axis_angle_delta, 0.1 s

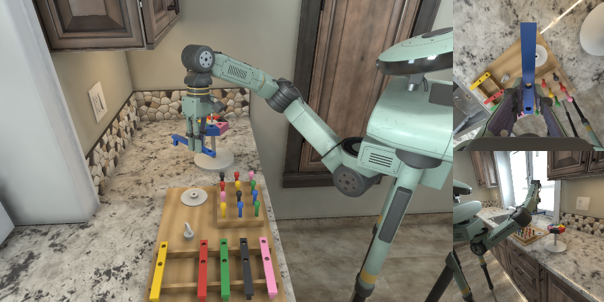R 636 286 234, -4 16 -99, 0 -99 -16, 19. Base. Camera 146 832 654, 49 -70 -52, -82 -57 -2

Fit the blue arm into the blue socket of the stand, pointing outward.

position: 1.4 -2.7 0.6; rotation: 0.05 0.19 -0.98 13.6; gripper: 0.9
